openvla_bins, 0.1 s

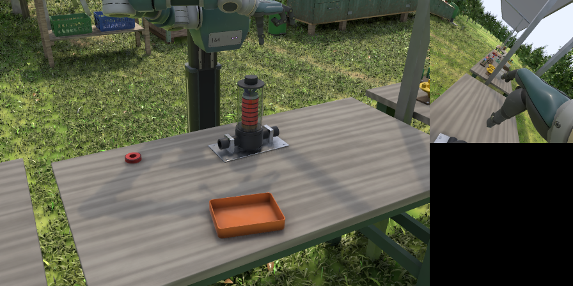R 195 -359 1384, 40 67 63, 79 -59 13, 96, tips 15 -12 123, 24 105 124, 6 106 125, -10 40 66, -22 40 59. Base. Camera 738, -1 -88 -47

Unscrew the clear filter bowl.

121 135 126 121 124 138 255 128 128 128 128 128 128 128 128 128 128 128 128 128 128 128 128 128 128
